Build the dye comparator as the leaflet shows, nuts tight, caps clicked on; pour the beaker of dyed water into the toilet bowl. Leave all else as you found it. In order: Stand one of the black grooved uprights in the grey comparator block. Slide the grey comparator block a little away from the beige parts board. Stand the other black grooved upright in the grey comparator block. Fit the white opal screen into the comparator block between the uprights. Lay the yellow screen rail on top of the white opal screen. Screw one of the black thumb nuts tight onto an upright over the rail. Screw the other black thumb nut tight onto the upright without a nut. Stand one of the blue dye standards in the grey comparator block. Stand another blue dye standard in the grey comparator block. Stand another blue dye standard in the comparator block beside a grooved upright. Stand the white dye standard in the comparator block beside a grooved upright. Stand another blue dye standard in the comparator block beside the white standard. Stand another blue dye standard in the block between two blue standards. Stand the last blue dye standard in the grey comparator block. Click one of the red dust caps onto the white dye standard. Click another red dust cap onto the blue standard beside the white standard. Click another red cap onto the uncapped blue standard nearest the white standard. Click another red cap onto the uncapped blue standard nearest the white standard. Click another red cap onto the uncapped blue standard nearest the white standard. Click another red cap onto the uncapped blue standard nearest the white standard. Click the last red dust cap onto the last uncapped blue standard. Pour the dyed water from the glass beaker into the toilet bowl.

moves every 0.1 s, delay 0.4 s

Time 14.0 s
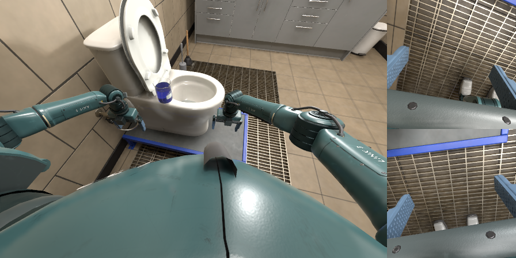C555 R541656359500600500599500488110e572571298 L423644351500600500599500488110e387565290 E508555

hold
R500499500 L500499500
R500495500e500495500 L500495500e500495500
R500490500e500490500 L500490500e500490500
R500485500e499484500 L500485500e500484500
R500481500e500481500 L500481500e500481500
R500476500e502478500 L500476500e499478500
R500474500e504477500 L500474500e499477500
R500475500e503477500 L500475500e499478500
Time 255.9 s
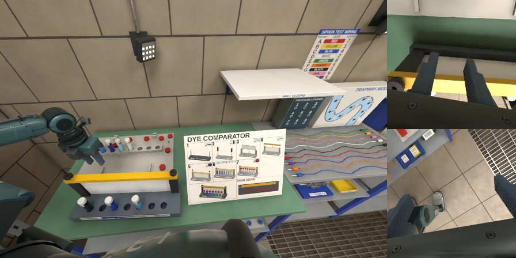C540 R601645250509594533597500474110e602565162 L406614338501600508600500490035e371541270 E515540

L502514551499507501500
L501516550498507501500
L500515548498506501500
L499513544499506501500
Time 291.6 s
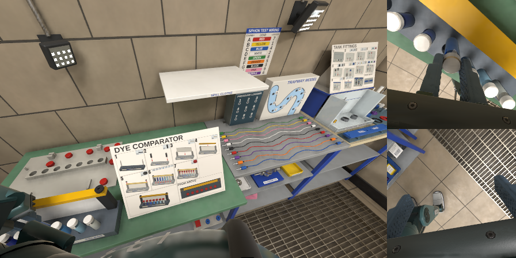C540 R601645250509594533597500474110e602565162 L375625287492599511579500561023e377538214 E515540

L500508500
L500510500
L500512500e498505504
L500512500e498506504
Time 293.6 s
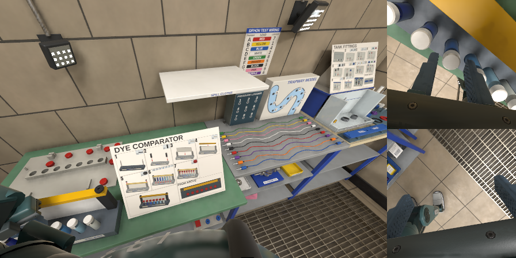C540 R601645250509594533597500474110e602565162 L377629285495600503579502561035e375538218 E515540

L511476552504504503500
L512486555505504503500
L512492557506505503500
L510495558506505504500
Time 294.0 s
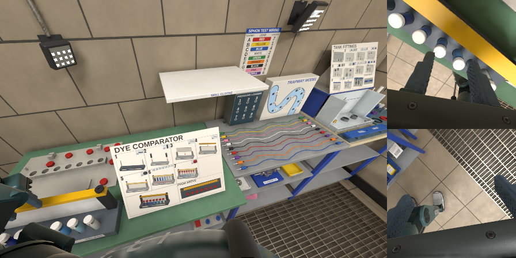C540 R601645250509594533597500474110e602565162 L378610294493600506580502560045e376535217 E515540

L509499560506505504500
L508503559506505503500
L506507558506505503500
L504510558507505503500
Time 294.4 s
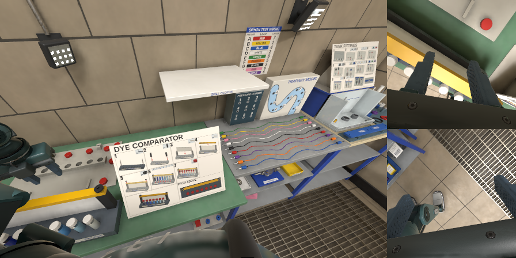C540 R601644250509594533597500474110e602564162 L383603316489598514584501554045e370536235 E515540

L502513557507505503500
L501516556507505503500
L499518555506505503500e513506543
L498520556506505503500e515505544
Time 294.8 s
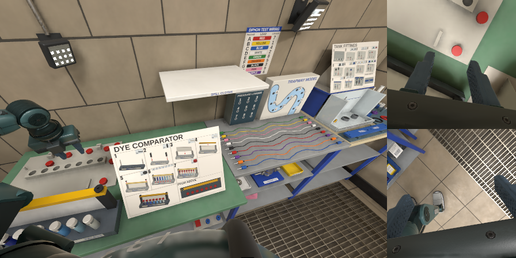C540 R601644250509594533597500474110e602564162 L386605341486597522588501548045e369539257 E515540

L498521555507505503500e519507543
L498522555507505503500e522510541
L498526552507505503500e525512540
L497532548507505503500
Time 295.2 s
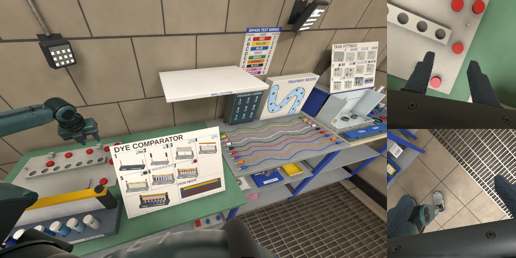C540 R601645250509594533597500474110e602565162 L387612364485594531591501542045e373543275 E515540

L497540539508506503500
L498546531508506502500
L498547520507505502500
L499542511506504502500
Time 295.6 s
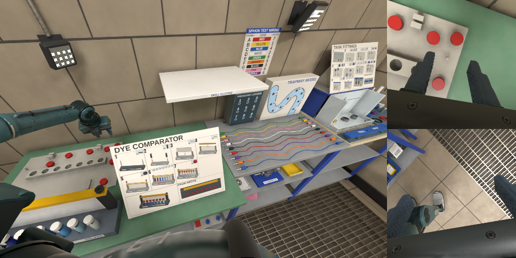C540 R601645250509594533597500474110e602565162 L386623387484590540593500536045e382546293 E515540

L498526504
hold
L498501500501500500500
hold
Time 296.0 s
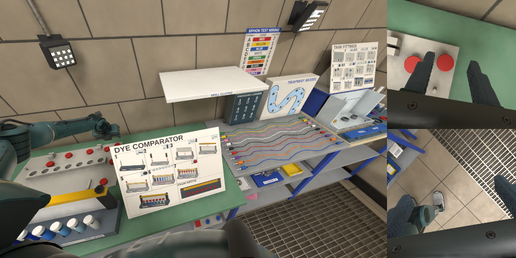C540 R601645250509594533597500474110e602565162 L386641398485585550596500529045e394557304 E515540

hold
hold
hold
hold
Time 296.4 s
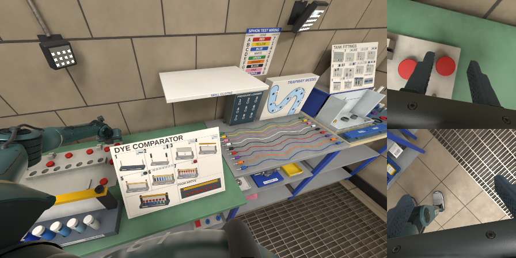C540 R601645250509594533597500474110e602565162 L386646399485584552596500528045e396561306 E515540

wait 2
L498508498
L498517496500501500500
L499519496
L500515498
L500512499
L500511499
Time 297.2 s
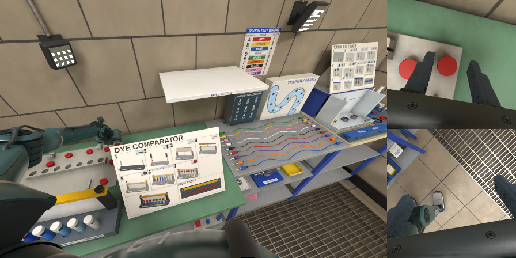C540 R601645250509594533597500474110e602565162 L385648398485584552596500528045e397562306 E515540

L500507500
hold
hold
L500500500500500500460
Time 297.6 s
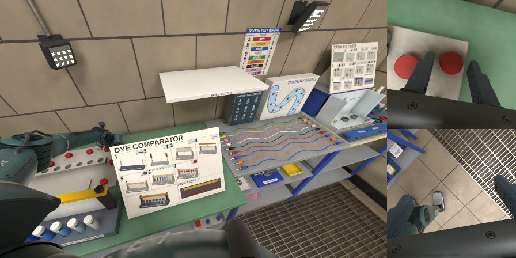C540 R601645250509594533597500474110e602565162 L385654397485584552596500527045e399566306 E515540

L500500500500500500460
L500501500500500500460
L500501500500500500464
hold
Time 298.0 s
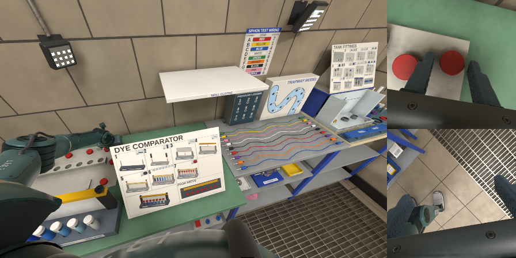C540 R601645250509594533597500474110e602565162 L385655397485584552596500527045e401568306 E515540

hold
hold
hold
L500483499
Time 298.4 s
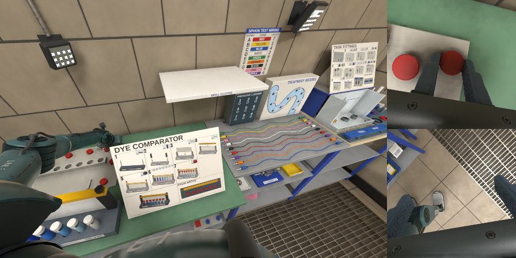C540 R601645250509594533597500474110e602565162 L385655397485584552596500527031e401568306 E515540

L500465497e476469492
L498450491500502500500
L498449482500504500500
L497451473500505500500
L497457465500507499500
L496466456499510499500
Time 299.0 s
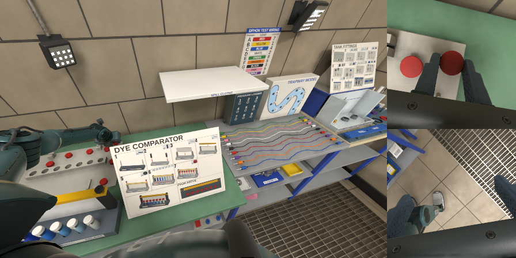C540 R601645250509594533597500474110e602565162 L385646396485584553596500527031e396562305 E515540

L496474450499511499500
L496481447500512499500
L496485445500512499500
L496487444500512500500
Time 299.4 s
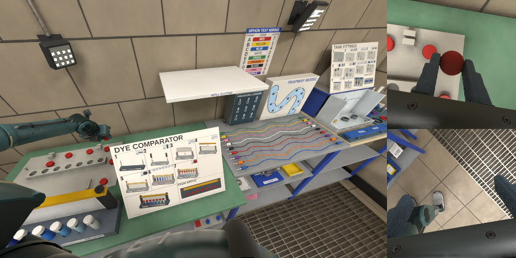C540 R601645250509594533597500474110e602565162 L384627384490584554598500518031e381549291 E515540

L496487444500512500500e491484445
L496487444499513499500e495487443
L498488444499513499500
L500488443500513499500
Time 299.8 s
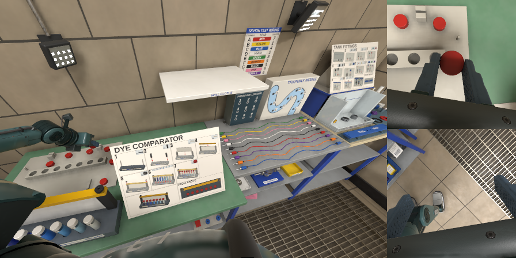C540 R601645250509594533597500474110e602565162 L382619362499584555600500502031e371541269 E515540

L502489443500514500500
L506489444500514500500e513492445
L510491444500515499500
L517493446500515499500
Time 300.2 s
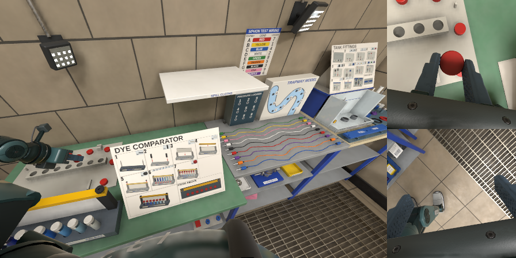C540 R601646250509594533597500474110e602565162 L381614339508584554599500484031e369536246 E515540

L525495449500516499500
L537500459500515500500
L546506468500514500500
L550513475500514500500e503487500
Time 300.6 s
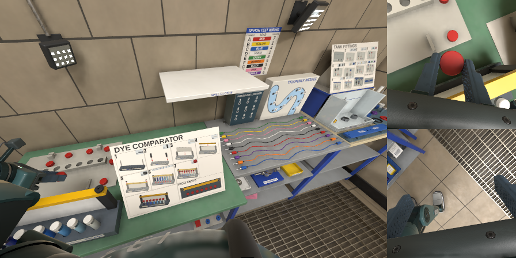C540 R601645250509594533597500474110e602565162 L383610319517584552595500468031e374531223 E515540

L548519480500514499500e495488512
L535529486500513499500e488499521
L520533492500511500500e486510523
L508524496e491511515
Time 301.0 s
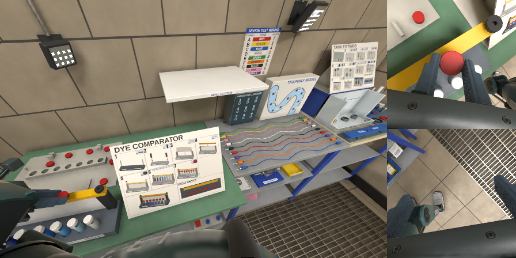C540 R601645250509594533597500474110e602565162 L400611300528584546585501447031e381529209 E515540

L502509498499502500500e497505505
Le500501501
hold
L500501500
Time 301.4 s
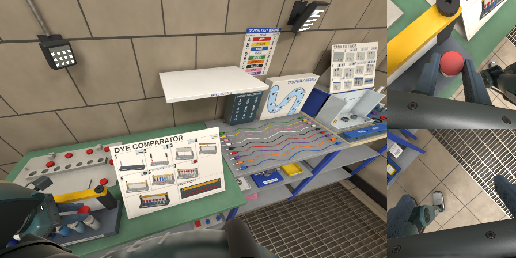C540 R601645250509594533597500474110e602565162 L413623295536584541574500433031e377528216 E515540

L499505499500501500500
L497511498
L496514497501501500500
L497513497
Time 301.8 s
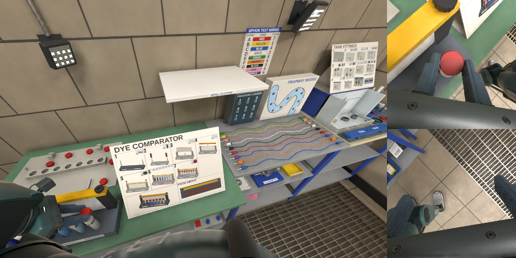C540 R601645250509594533597500474110e602565162 L413623294537584540574500433031e376529217 E515540

L498511498500501500500
L499510499
L499510499
L500509500
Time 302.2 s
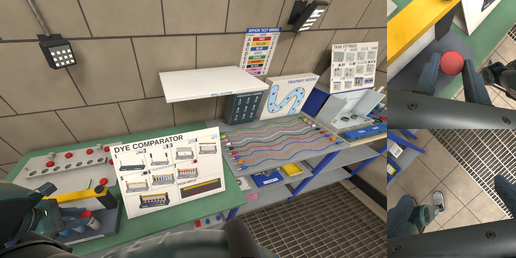C540 R601645250509594533597500474110e602565162 L412628293537584540573500432031e375531218 E515540

L500508500
L499510499
L498510499
L498510498498500501500
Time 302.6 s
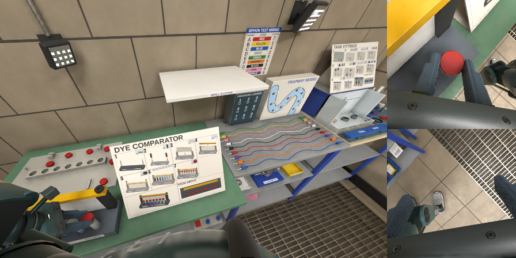C540 R601645250509594533597500474110e602565162 L412632293538584540572500431031e374533220 E515540

hold
L499508498
hold
hold
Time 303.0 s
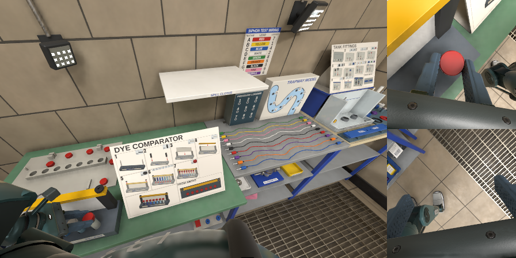C540 R601645250509594533597500474110e602565162 L412632294538583541573501431031e374534221 E515540

L499501499
L499495500
L500494501
hold
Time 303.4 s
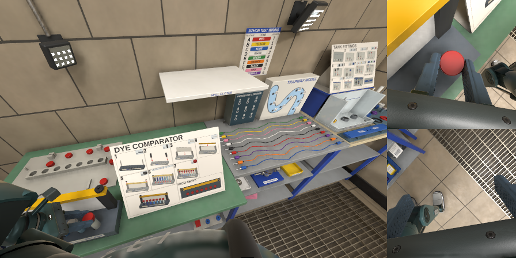C540 R601645250509594533597500474110e602565162 L412632294537583541573501431031e374534221 E515540

hold
hold
L500503499
L500505499500500500510
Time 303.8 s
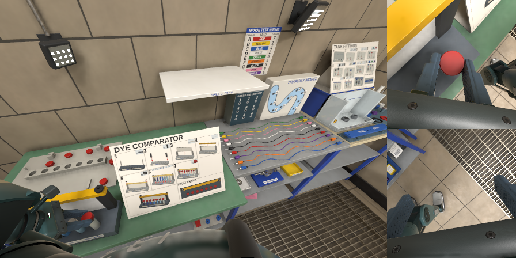C540 R601645250509594533597500474110e602565162 L412631293537584539573500431031e374532221 E515540

L500504500500500500507
L500502500
hold
L500497500
L500482500e506493488
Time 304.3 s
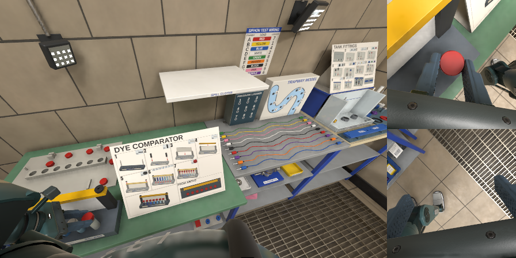C540 R601645250509594533597500474110e602565162 L412631293537584540573501431031e374533222 E515540

L499466501e512488475
L497453503500498500500
L493448506499496500508
L484450513498492501500
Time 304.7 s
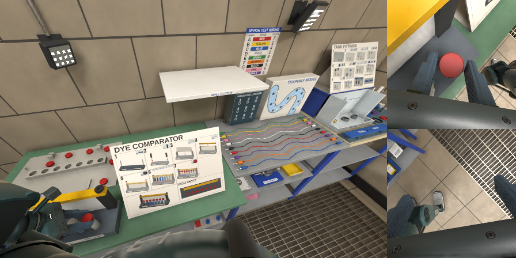C540 R601645250509594533597500474110e602565162 L412632293537584540573501431038e374533222 E515540

L475457521498487501500
L465475529497482502500
L458493535496478502500
L459509542495475502500e481494544
